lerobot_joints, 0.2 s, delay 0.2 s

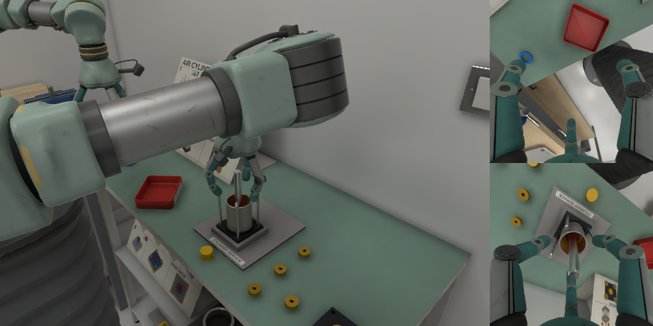R joints 98 24 -109 95 -110 89 136, 511 -101 137, -1 0 -100, 5 100 0, 74, tips 0 -45 147, 39 22 147, -40 23 147. L joints 105 55 -100 122 -115 106 -57, 411 254 223, 0 0 -100, 0 -100 0, 142, tips 0 82 147, 71 -41 147, -71 -41 147. Torso joints 386. Base. Camera 81 -571 566, 60 63 -50, 71 -70 -3
{"right_j1.pos": 98.0, "right_j2.pos": 24.2, "right_j3.pos": -108.6, "right_j4.pos": 95.0, "right_j5.pos": -109.7, "right_j6.pos": 88.5, "right_j7.pos": 135.6, "right_grip.pos": 52, "right_thumb_x.pos": 0.0, "right_thumb_y.pos": -44.9, "right_thumb_z.pos": 146.6, "right_index_x.pos": 38.8, "right_index_y.pos": 22.2, "right_index_z.pos": 147.0, "right_middle_x.pos": -39.9, "right_middle_y.pos": 23.1, "right_middle_z.pos": 146.8, "left_j1.pos": 105.2, "left_j2.pos": 54.5, "left_j3.pos": -99.5, "left_j4.pos": 122.3, "left_j5.pos": -114.9, "left_j6.pos": 106.4, "left_j7.pos": -56.9, "left_grip.pos": 100, "left_thumb_x.pos": 0.0, "left_thumb_y.pos": 82.0, "left_thumb_z.pos": 146.6, "left_index_x.pos": 71.1, "left_index_y.pos": -41.1, "left_index_z.pos": 146.5, "left_middle_x.pos": -71.1, "left_middle_y.pos": -41.0, "left_middle_z.pos": 146.5, "t1.pos": 386.0, "forward.pos": 0.0, "left.pos": 0.0, "turn_left.pos": 0.0}

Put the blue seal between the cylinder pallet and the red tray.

{"right_j1.pos": 93.9, "right_j2.pos": 23.7, "right_j3.pos": -109.5, "right_j4.pos": 94.1, "right_j5.pos": -112.3, "right_j6.pos": 85.4, "right_j7.pos": 137.4, "right_grip.pos": 40, "right_thumb_x.pos": 0.0, "right_thumb_y.pos": -35.2, "right_thumb_z.pos": 145.4, "right_index_x.pos": 27.6, "right_index_y.pos": 15.6, "right_index_z.pos": 144.7, "right_middle_x.pos": -28.1, "right_middle_y.pos": 16.5, "right_middle_z.pos": 144.4, "left_j1.pos": 105.2, "left_j2.pos": 54.5, "left_j3.pos": -99.5, "left_j4.pos": 122.3, "left_j5.pos": -114.9, "left_j6.pos": 106.4, "left_j7.pos": -56.9, "left_grip.pos": 100, "left_thumb_x.pos": 0.0, "left_thumb_y.pos": 82.0, "left_thumb_z.pos": 146.6, "left_index_x.pos": 71.1, "left_index_y.pos": -41.1, "left_index_z.pos": 146.5, "left_middle_x.pos": -71.1, "left_middle_y.pos": -41.0, "left_middle_z.pos": 146.5, "t1.pos": 386.0, "forward.pos": 0.0, "left.pos": -0.1, "turn_left.pos": 0.0}
